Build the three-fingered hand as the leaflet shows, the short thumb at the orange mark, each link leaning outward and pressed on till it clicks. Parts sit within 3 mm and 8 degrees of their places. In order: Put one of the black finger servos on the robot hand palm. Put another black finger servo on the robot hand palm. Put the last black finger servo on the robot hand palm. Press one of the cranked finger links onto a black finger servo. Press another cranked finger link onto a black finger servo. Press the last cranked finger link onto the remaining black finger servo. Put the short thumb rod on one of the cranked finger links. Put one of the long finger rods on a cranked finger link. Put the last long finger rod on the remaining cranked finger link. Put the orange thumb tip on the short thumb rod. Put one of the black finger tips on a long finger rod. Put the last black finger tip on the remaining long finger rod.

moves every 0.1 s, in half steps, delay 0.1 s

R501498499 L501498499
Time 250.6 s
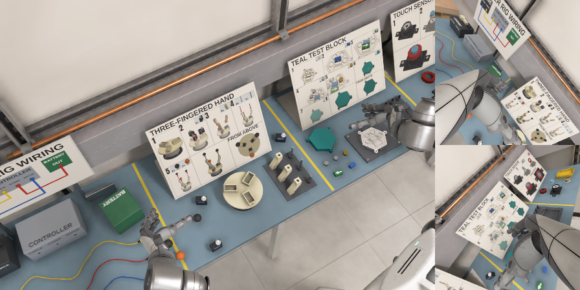C558 R604778447422551536557534575104t509490633i525612635m507613635r489613631e710764414 L458764360543538582586456475104t509510633i525388635m507387635r489387631e461792243

R501496499 L501496499
R501490499e499494501 L501490499e499492501
R501482499e499484501 L503480497e499484501
R504472499e499474501 L503470497e499474501
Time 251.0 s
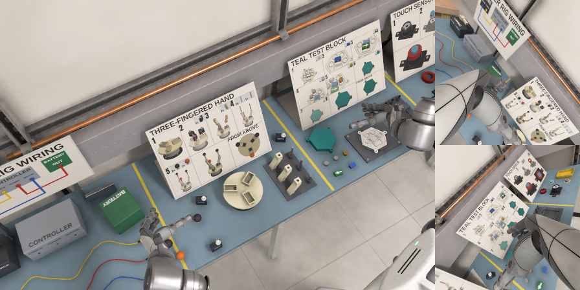C558 R604776447422551536557534575104t509490633i525612635m507613635r489613631e710764414 L457763360543538582586456475104t509510633i525388635m507387635r489387631e461791243

R503462497e499466504 L503462497e499464501
R503456497e499460504 L501456499e499458501
R501448499e496456504 L501450499e500452503
R501442499e496456504 L501442499e499446504
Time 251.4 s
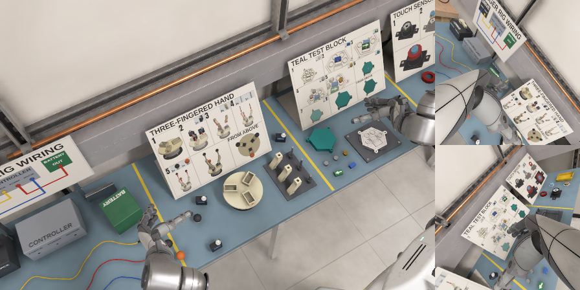C558 R604768447422551536557534575104t509490633i525612635m507613635r489613631e710756414 L458755360543538582586456475104t509510633i525388635m507387635r489387631e461784243

R501450499e496460504 L501450499e499452504
R501454499e497462503 L501452499e500456503
R501462499e497466503 L503460497e499464501
R503466497e500470503 L503464497e499468501
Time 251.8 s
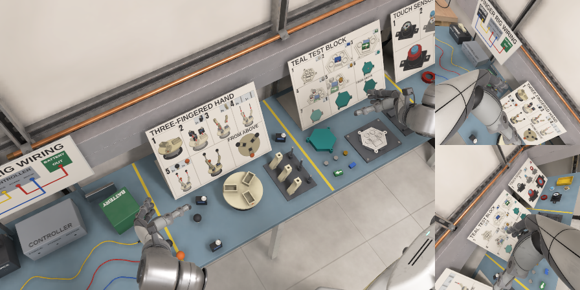C558 R604758447422551536557534575104t509490633i525612635m507613635r489613631e710747415 L457745360543538582586456475104t509510633i525388635m507387635r489387631e461774244

R503464497e499468504 L503462497e499466501
R501458499e499462504 L501458499e499460501
R503454500e497460503 L501456499e499456501
R504460499e499462501 L501460499e499462501
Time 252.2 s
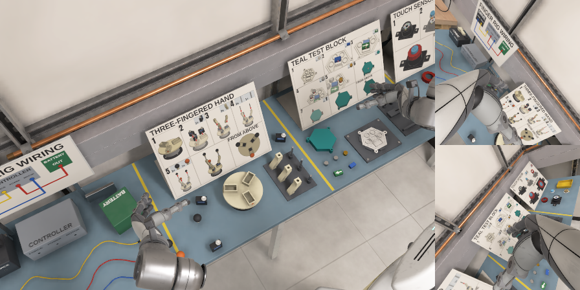C558 R604751447422551536557534575104t509490633i525612635m507613635r489613631e710740415 L458738360543538582586456475104t509510633i525388635m507387635r489387631e461766244

R503458497e497462503 L503456497e500460503
R501456499e497460503 L503456497e499458501
R501460499e497464503 L501460499e499462501
R501462499e497468503 L500462497e500464503
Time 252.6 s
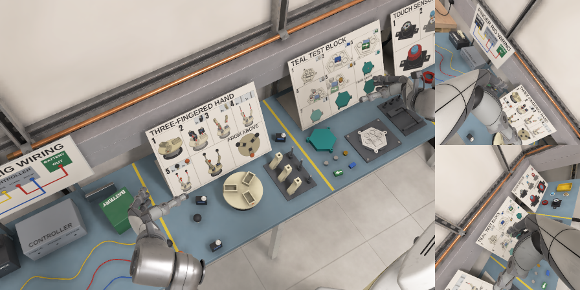C558 R604742447422551536557534575104t509490633i525612635m507613635r489613631e710731415 L458729360543538582586456475104t509510633i525388635m507387635r489387631e461758244

R503466497e499470504 L501466499e500468503
R503460497e499464504 L503460497e499462501
R503456497e497458503 L503454497e499456501
R501456499e497460503 L503454497e499456501
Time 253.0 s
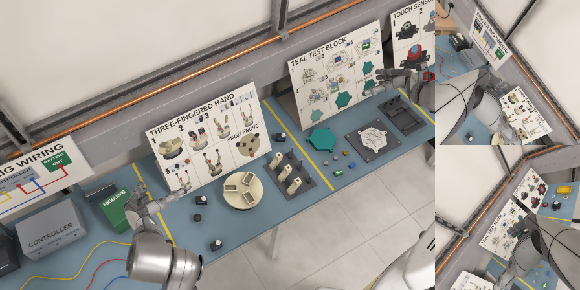C558 R604735447422551536557534575104t509490633i525612635m507613635r489613631e710724415 L458721360543538582586456475104t509510633i525388635m507387635r489387631e461751244

R501462499e497466503 L501462499e500464503
R501464499e499468504 L501464499e500466503
R503460500e499464504 L501460499e500462503
R504454499e497458503 L503454497e499456501
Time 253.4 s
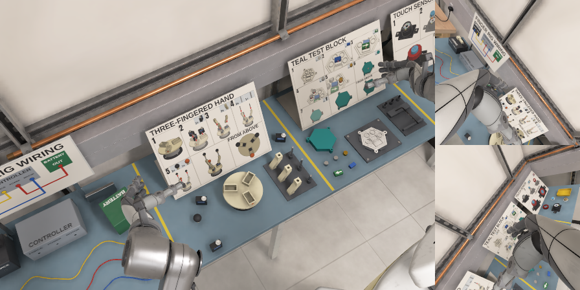C558 R604727447422551536557534575104t509490633i525612635m507613635r489613631e710716415 L457714360543538582586456475104t509510633i525388635m507387635r489387631e461742244

R503452497e497458503 L503452497e499454501
R503458497e497462503 L503458497e499460501
R501458499e497464503 L501458499e499460504
R501464499e497468503 L501462499e500466503
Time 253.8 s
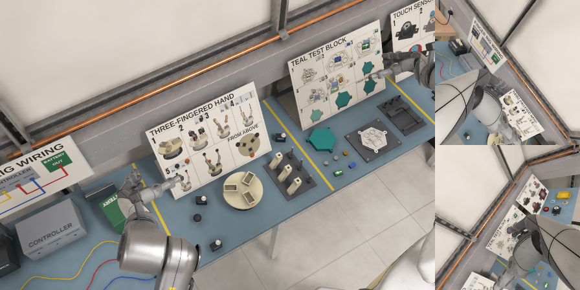C558 R604718447422551536557534575104t509490633i525612635m507613635r489613631e710707415 L458705360543538582586456475104t509510633i525388635m507387635r489387631e461733243

R503466497e499470504 L501464499e500468503
R503462497e499464504 L503462497e500464500
R503460497e499458501 L503460497e500460500
R503466497e500462500 L503466497e500466500
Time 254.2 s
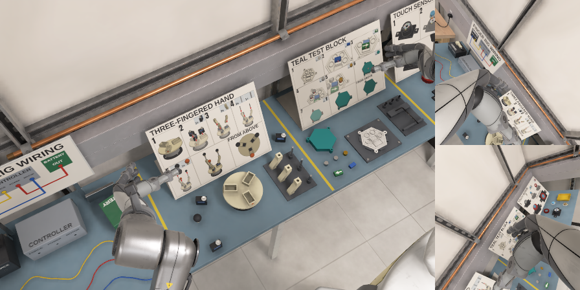C558 R604710447422551536557534575104t509490633i525612635m507613635r489613631e710699415 L458697360543538582586456475104t509510633i525388635m507387635r489387631e461726244

R503476497e500474503 L501476496e500476500
R503486500e499488504 L500486497
R503494500 L501494499
hold
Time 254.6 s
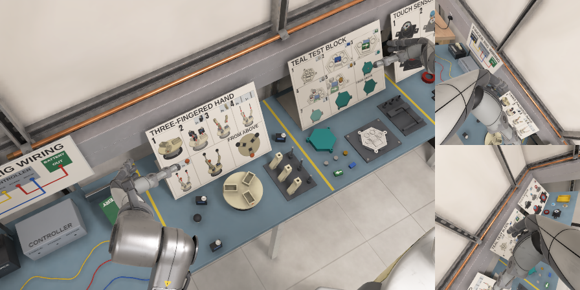C558 R604706447422551536557534575104t509490633i525612635m507613635r489613631e710693414 L457693360543538582586456475104t509510633i525388635m507387635r489387631e461721243

hold
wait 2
Ri499500500m500496500
Ri497500500m499475496r499483501
Ri494500500m499446477r499454491
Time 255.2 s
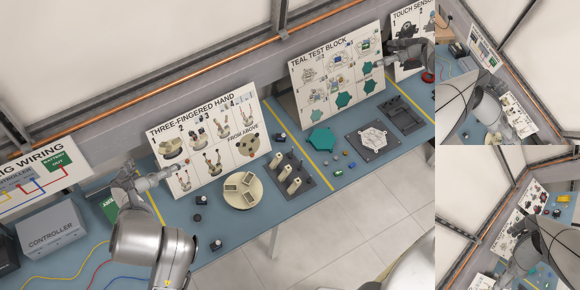C558 R604706447422551536557534575104t509490633i525612635m507612635r489613631e710693414 L458693360543538582586456475104t509510633i525388635m507387635r489387631e461720243

Ri493500499m500443458r500434460
Rm501464454r501450443
Rm501487471r502478452
Rm501497489
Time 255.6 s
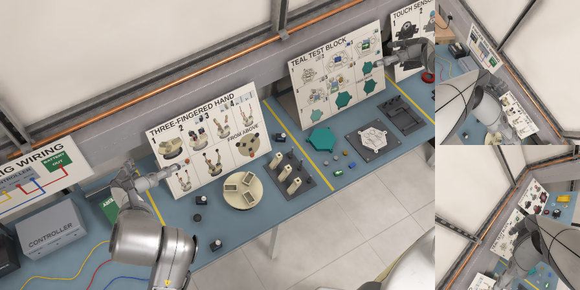C558 R604706447422551536557534575075t509490633i517612634m506550596r488546595e710693414 L457693360543538582586456475104t509510633i525388635m507387635r489387631e461720243

Rm500499494r501500493
Rr500500498
Rt500503501i499493502
Rt501507501i499490502
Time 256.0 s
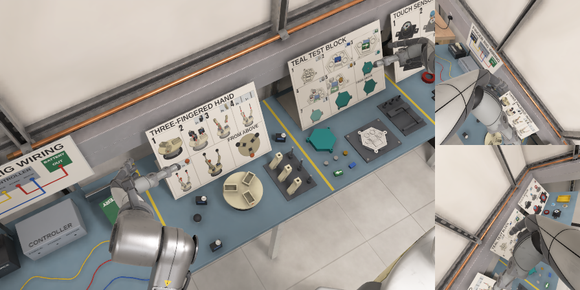C558 R604706447422551536557534575074t509490633i517612634m507547582r490543572e710693414 L457693360543538582586456475104t509510633i525388635m507387635r489387631e461720243

R501496499t502510501i500487501
Rt502511500i500488500
Rt501509500i500490500
R503498497t502509500i500491500
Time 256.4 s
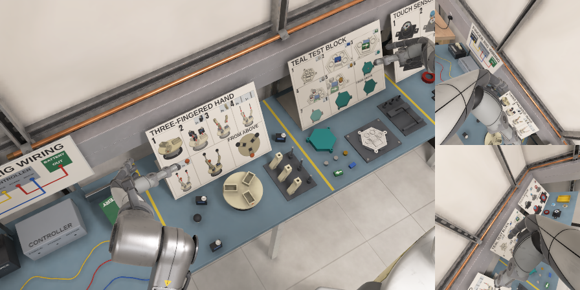C558 R604706447422551536557534575056t510500634i516598636m506547581r489543572e710693415 L457693360543538582586456475104t509510633i525388635m507387635r489387631e461720243

Rt501509500i500490500
Rt502509500i500489500
Rt502509500i500489500
R504498499t502509500i500489500
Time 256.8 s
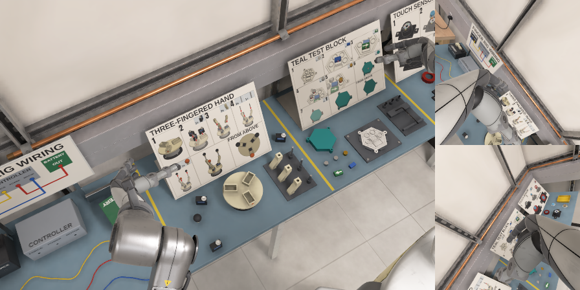C558 R604706447422551536557534575039t512511634i516586636m506547581r489543572e710693415 L457693360543538582586456475104t509510633i525388635m507387635r489387631e461720243

R506496497t501509500i500494500
Rt501508500i500495500
Rt501508500
R503500497t500506499i501488498m500500499r500500499
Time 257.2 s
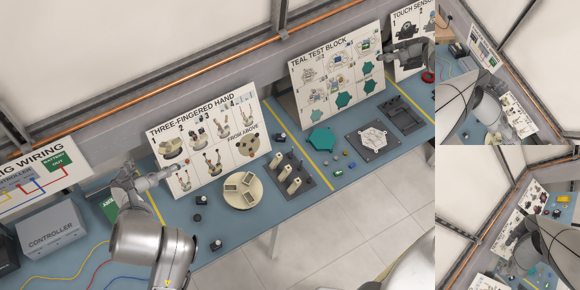C558 R604706447422551536557534575024t514522634i516576636m507547581r489543572e711692414 L457693360543538582586456475104t509510633i525388635m507387635r489387631e461720243

Rt500499500i500499500r500501500
R500500497t500501500
R493502493496498504500
R480510486489494511500m500500501
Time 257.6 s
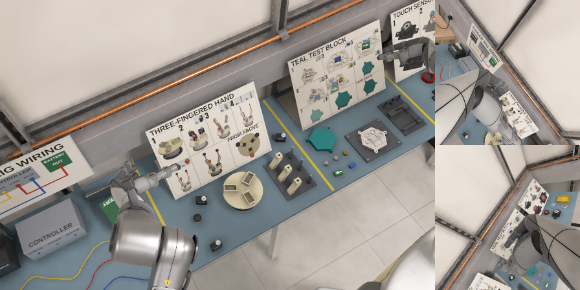C558 R604706447422551536557534575018t514525634i517572636m507547580r489544571e710692414 L457693360543538582586456475104t509510633i525388635m507387635r489387631e461720243

R463518475480488520500r500499500e490522513
R446524464472484529500t500501500e489530517
R432526450461480537500e485540521
R422524437450478546500e480556526
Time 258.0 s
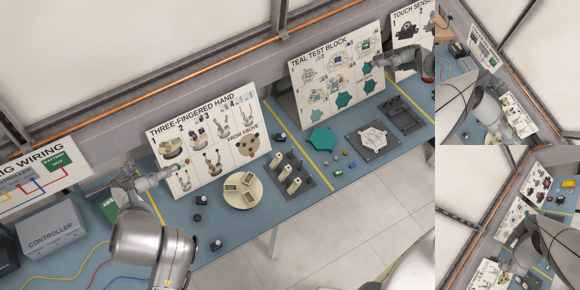C558 R596709442414545524546550573017t515527634i517574636m507547581r489543572e709696417 L458693360543538582586456475104t509510633i525388635m507387635r489387631e461721243

R416514426438478554500e476568527
R414500419426480562500e473580527
R417480419412482570500e472592523
R427458429399486575500e472600517
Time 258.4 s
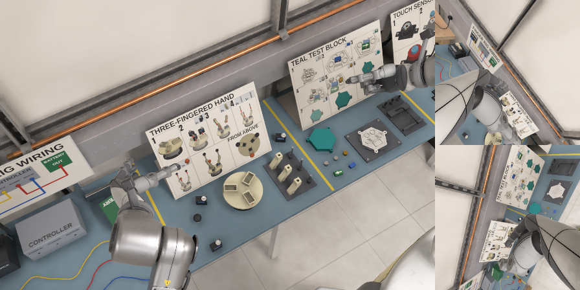C558 R576710425400509497506591542017t515528634i517574636m507547581r489543572e702713424 L457693360543538582586456475104t509510633i525388635m507387635r489387631e461721243

R443438450386490576500e470608510
R460426481375494576500e465624505
R478424523362500575500e459632496
R492434568351504575500e455638486
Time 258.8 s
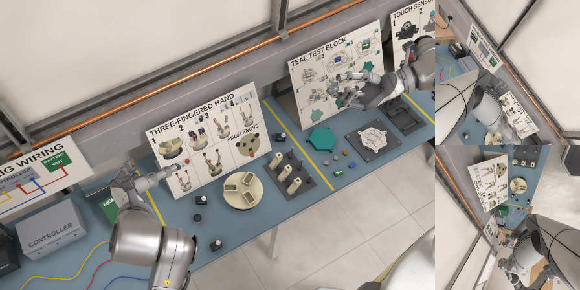C558 R565697417408462504462589475017t515528634i517574636m507547581r489543572e698728425 L457693360543538582586456475104t509510633i525388635m507387635r489387631e461720243

R505460609341508574500
R514502643334510570500
R519548661328508567500
R517600665327508566500
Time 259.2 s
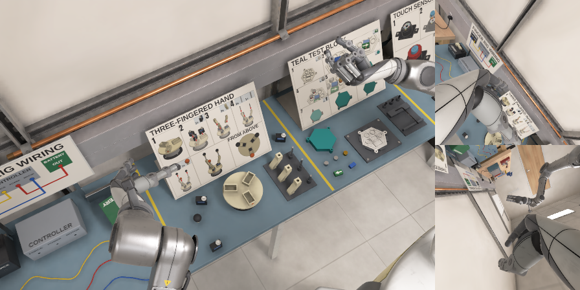C558 R566689440433457560434497425017t515528634i517574636m507547581r489543572e690753422 L457693360543538582586456475104t509510633i525388635m507387635r489387631e461720243

R512648654328512564500e433624443
R504688627334514561500e431612439
R497714592341518557500e434598436
R491726555352522551500e437586436
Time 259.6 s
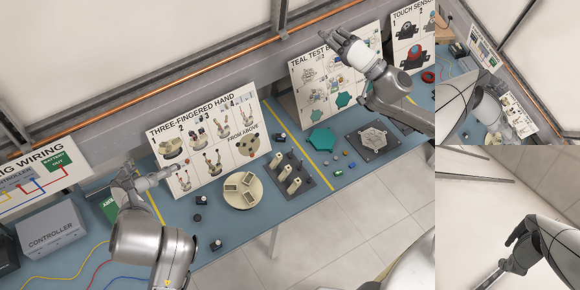C558 R569718472443522579455411493017t515528634i517574636m507547581r489543572e679776411 L457693360543538582586456475104t509510633i525388635m507387635r489387631e461720243

R486724520365526541500e440572438
R483714489379528532500e444560443
R481692465391528525500e448550447
R482666452407526518500e456540454
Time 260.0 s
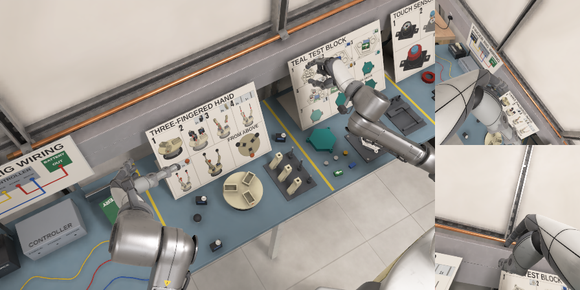C558 R565765477437565543488438577017t515528634i517574636m507547581r489543572e668791398 L457693360543538582586456475104t509510633i525388635m507387635r489387631e461720243

R485634446424522512500e463530461
R490602451441516506500e470520471
R494574460458512503500e477514480
R497542475475508500500e486506492
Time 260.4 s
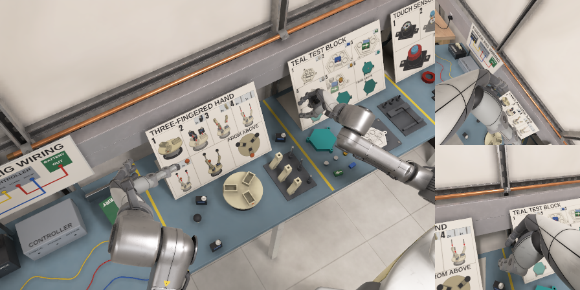C558 R561795466434574513507488599017t515528634i517574636m507547581r489543572e661798389 L457693360543538582586456475104t509510633i525388635m507387635r489387631e461720243

R500518489
hold
hold
hold
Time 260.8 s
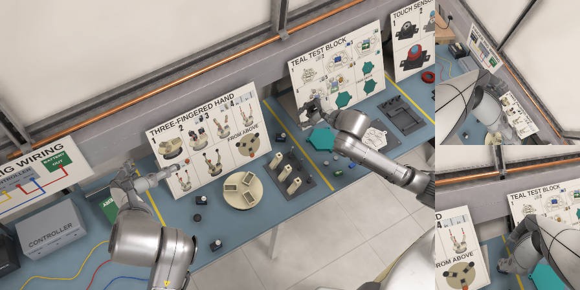C558 R561801462434575507510500599017t515528634i517574636m507547581r489543572e659799387 L457693360543538582586456475104t509510633i525388635m507387635r489387631e461720243

hold
R503512503
R504530507
R510552513
R513566518
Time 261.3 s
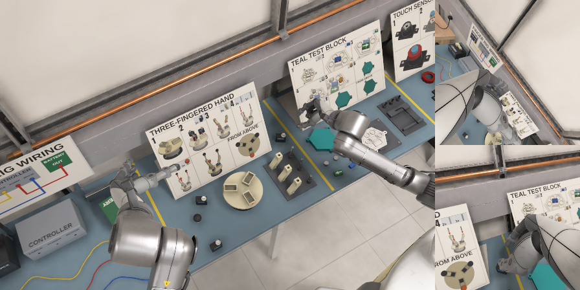C558 R561804463434575507510500600017t515528634i517574636m507547581r489543572e659800386 L457693360543538582586456475104t509510633i525388635m507387635r489387631e461720243

R516580521
R514586522e503506486
R507582521e496506490
R500572517
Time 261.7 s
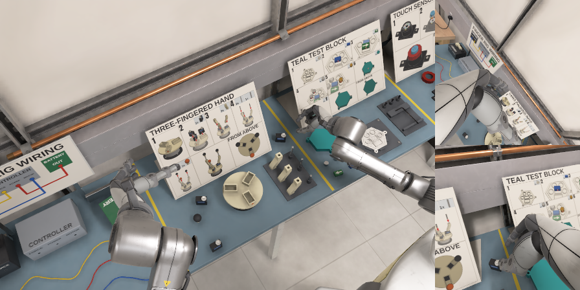C558 R563819467434575506510500600017t515528634i517574636m507547581r489543572e660801383 L457693360543538582586456475104t509510633i525388635m507387635r489387631e461720243

R489558511
R482544507
R482528504
R486516503
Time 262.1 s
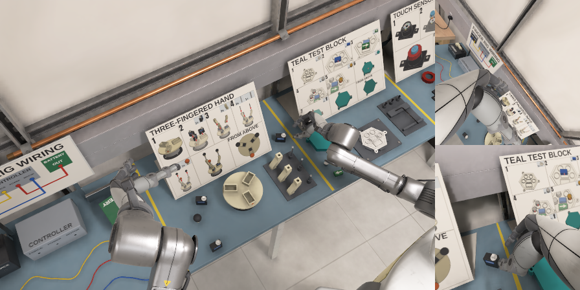C558 R560833470434575507510500600017t515528634i517574636m507547581r489543572e655803381 L457693360543538582586456475104t509510633i525388635m507387635r489387631e461720243

R493506501
hold
hold
hold
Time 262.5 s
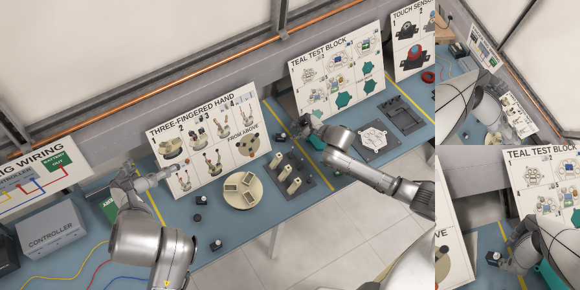C558 R558834470434575507510499600017t515528634i517574636m507547581r489543572e654803381 L457693360543538582586456475104t509510633i525388635m507387635r489387631e461720243

R494506500499500501500
R484514502
R476522502
R470526502
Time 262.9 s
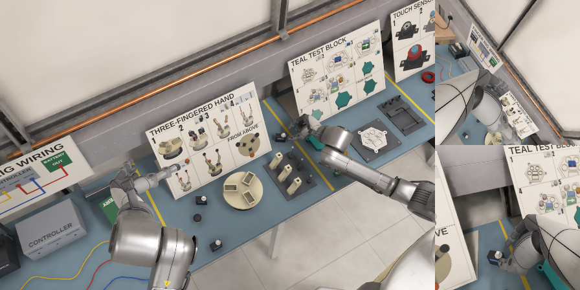C558 R556836471434574506510500600017t515528634i517574636m507547581r489543572e652803381 L457693360543538582586456475104t509510633i525388635m507387635r489387631e461720243

R473524502
R477518500
R487512502
R492506500
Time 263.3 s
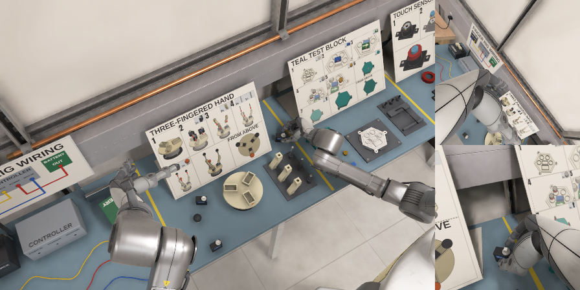C558 R550841471434574506510500600017t515528634i517574636m507547581r489543572e645803381 L457693360543538582586456475104t509510633i525388635m507387635r489387631e461720243

R499502501
hold
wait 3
Rt500501500i499497500
Rt501505500i500494500
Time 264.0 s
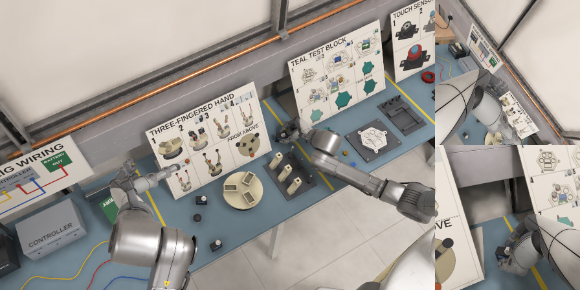C558 R549842471434574506510500600017t515528634i517574636m507547581r489543572e644803381 L457693360543538582586456475104t509510633i525388635m507387635r489387631e461720243

Ri500494500
Rt501504500i501493499
Rt501504500i501493499
Ri500494500
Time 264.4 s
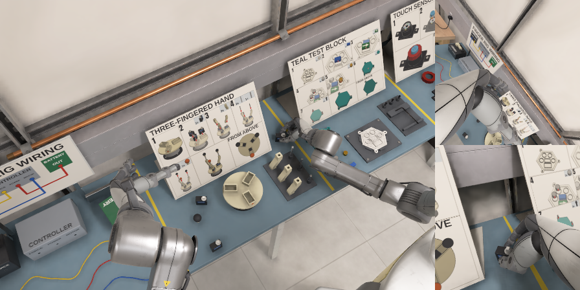C558 R549842471434574506510500600008t516532634i517566636m507547581r489543572e644803381 L457693360543538582586456475104t509510633i525388635m507387635r489387631e461720243

Rt500505498i500495498m500500499
Rt501517495i502484494m500500497r500500497
Rt503528489i505474488m500500496
Rt503530488i505472487r500500497
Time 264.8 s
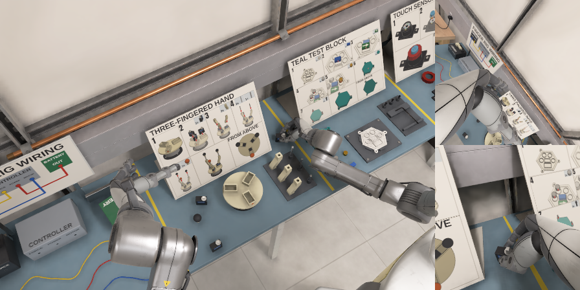C558 R549842471434574506510500600006t516533634i517564635m507548579r489543570e644803381 L457693360543538582586456475104t509510633i525388635m507387635r489387631e461720243

Rt503530488i505471487m500500497r500500497
R501490499t503529488m500500497r500500497
R501478499t503529488i504471486m500500497r500500497
R501462499500496500500t503529488m500500497r500500497e514490522
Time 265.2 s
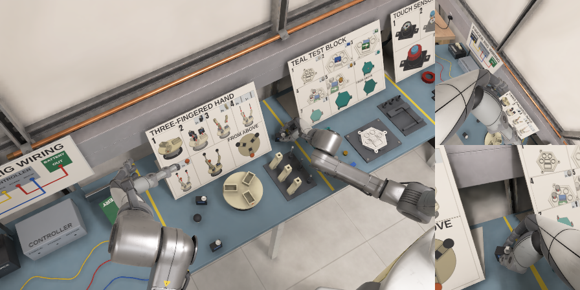C558 R549840471434574506510500600005t516535634i519564635m507548574r489543566e644803381 L457693360543538582586456475104t509510633i525388635m507387635r489387631e461720243

R500448497500490500500t503529488m500500497r500501497
R493438487499478501500t503529488m500500497r500501497
R483438475499468501500t503529488m500500497
R473442459500464500500t503529488m500500497r500501498
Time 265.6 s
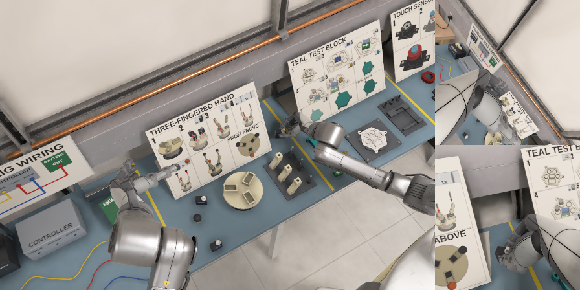C558 R548831469433574500500500600005t516535634i517564635m507548571r489544563e649800386 L457693360543538582586456475104t509510633i525388635m507387635r489387631e461720243

R464448448500462500500t503529488m500500497
R458454442499460501500t503529488m500501498r500501499
R460460441499458501500t503529488r500502499
R458466440500458500500t503529488e509460556
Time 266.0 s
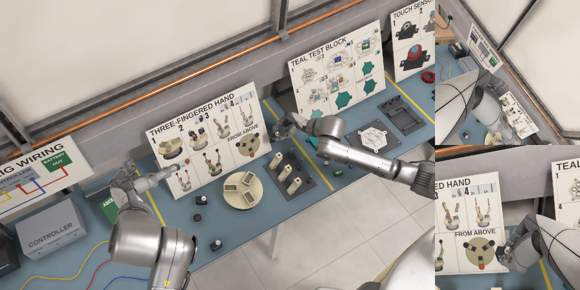C558 R540821458435574483474500597005t516535634i517564635m507548568r489545561e654795395 L457693360543538582586456475104t509510633i525388635m507387635r489387631e461720243

R457472438500460500500t503529488e501460557
R454474438499460501500t503529488
R454478435499460501500t503529488
R454480435499460501500t503529488
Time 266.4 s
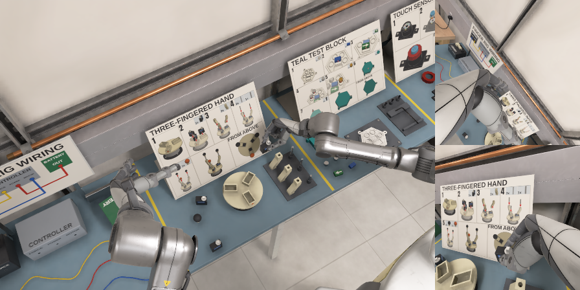C558 R531816445443574466448500586006t516535634i517564635m507549568r489547560e655788405 L457693360543538582586456475104t509510633i525388635m507387635r489387631e461721243

R453484434500460500500t503529488
R453490437500462500500t503529488
R455496440499464501500t503529488
R463502447499468501500t503529488
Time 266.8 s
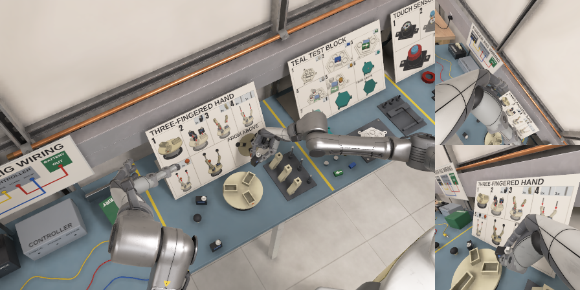C558 R521814431454575452427500569006t516535634i517564635m507549568r489547560e650781413 L457693360543538582586456475104t509510633i525388635m507387635r489387631e461720243

R468506455500472500500t503529488
R477516469500478500500t503529488
R487522482500484500500t503529488
R497522492t503529488
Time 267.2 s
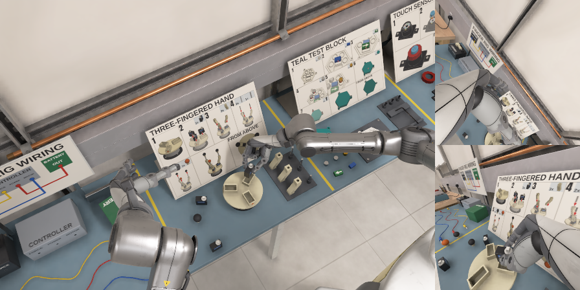C558 R515817423463574444416500554006t516535634i517564635m507549568r489547560e642776417 L457693360543538582586456475104t509510633i525388635m507387635r489387631e461720243

R503516497t503529488
R503506500t503529488
Rt503529488
R503498500t503529488
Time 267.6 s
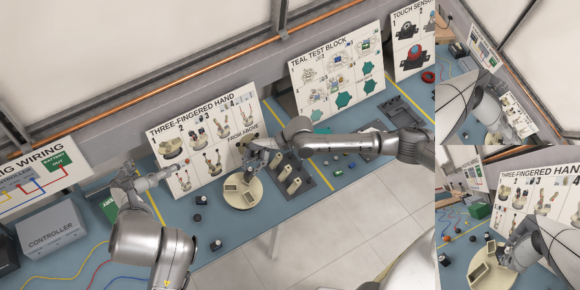C558 R515820422465574443415500553006t516535634i517564635m507549568r489547560e641776417 L457693360543538582586456475104t509510633i525388635m507387635r489387631e461720243

Rt503529488
Rt503529488
R503502500t503529488
R504508499499502501500t503529488
R503510497t503529488
R503510497500502500500t502529488
